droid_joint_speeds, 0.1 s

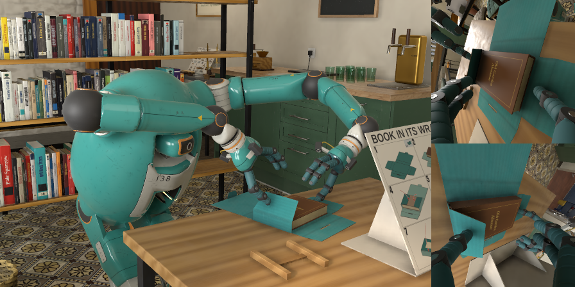R joints 118 68 -84 120 85 -38 -15, 510 4 916, 29 64 -71, -24 77 59, 96, tips 0 -57 146, 12 56 147, -12 56 147. L joints 116 69 -99 80 -20 63 107, 559 120 879, -17 -76 -62, -20 64 -74, 96, tips 0 57 146, 12 -56 147, -12 -56 147. Torso joints 366. Base. Camera 1266 -992 1308, -67 70 -23, 72 70 1

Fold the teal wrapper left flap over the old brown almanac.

[0.01, -0.26, -0.04, -0.10, -0.25, -0.12, 0.27, 0.25, 0.000, 0.000, 0.000, 0.000, 0.000, 0.000, 0.000, 0.000, 0.000, 0.02, 0.02, 0.01, -0.06, 0.01, 0.09, 0.00, 0.17, 0.000, 0.000, 0.000, 0.000, 0.000, 0.000, 0.000, 0.000, 0.000, 0.000, 0.000, 0.000, 0.00]
